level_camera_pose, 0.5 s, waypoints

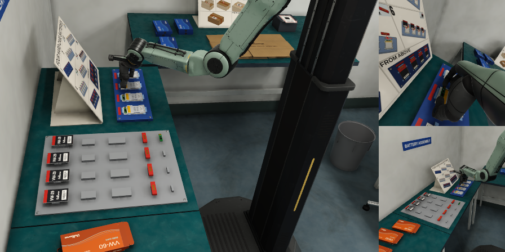R -212 889 1493, -17 99 -2, -20 -2 98, 20, tips 22 28 128, 23 83 130, 8 52 83, -13 50 73. Base. Camera 911, 6 59 81, 100 -9 0
R447722623483599498480498598020t500500500i500500500m500500500r500500500 B500500500

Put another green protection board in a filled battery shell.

R447724623482598499481498598019t500501500i500499500m500500501
